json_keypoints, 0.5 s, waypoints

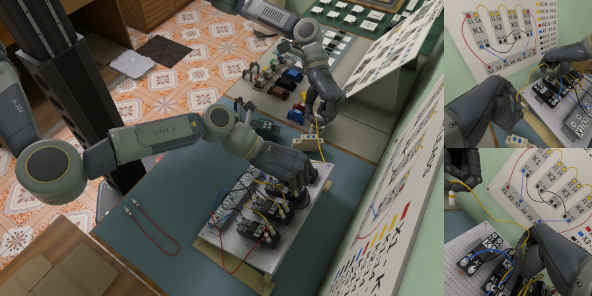R 674 37 139, 46 1 -89, 86 25 45, 0, tips 18 40 105, 20 50 107, 6 45 62, -10 43 56, -22 42 51. L 633 202 154, 13 -54 -83, -87 33 -36, 0, tips 17 -39 106, 20 -50 107, 6 -44 64, -11 -43 56, -22 -42 51. Base. Camera 746 -315 734, -37 46 -80, 82 58 -5
{"right": {"points": [618.9, 36.0, 246.0, 665.5, 35.0, 135.0, 682.7, 39.9, 143.9], "thumb": [17.6, 40.0, 105.4], "index": [19.6, 50.0, 106.8], "middle": [6.5, 45.4, 62.5], "ring": [-9.9, 42.9, 56.1], "little": [-21.5, 41.5, 50.8]}, "left": {"points": [616.6, 267.1, 253.4, 623.9, 205.1, 150.4, 641.4, 198.5, 157.6], "thumb": [16.5, -39.1, 105.8], "index": [19.6, -50.2, 107.5], "middle": [6.3, -44.3, 63.8], "ring": [-10.5, -43.1, 56.3], "little": [-21.8, -42.1, 51.4]}, "base": [0.0, 0.0, 0.000]}

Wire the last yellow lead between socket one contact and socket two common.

{"right": {"points": [618.6, 35.2, 248.9, 661.3, 33.9, 135.9, 685.0, 40.7, 148.2], "thumb": [17.4, 30.0, 106.5], "index": [17.4, 64.8, 107.8], "middle": [6.5, 43.7, 72.7], "ring": [-9.8, 39.8, 65.1], "little": [-21.5, 39.4, 56.3]}, "left": {"points": [617.3, 267.1, 253.1, 624.5, 205.1, 150.1, 642.0, 198.5, 157.3], "thumb": [17.6, -43.1, 104.0], "index": [20.4, -45.8, 104.5], "middle": [6.3, -44.4, 63.8], "ring": [-9.8, -42.3, 56.9], "little": [-21.3, -42.1, 51.7]}, "base": [-0.3, 0.1, 0.000]}
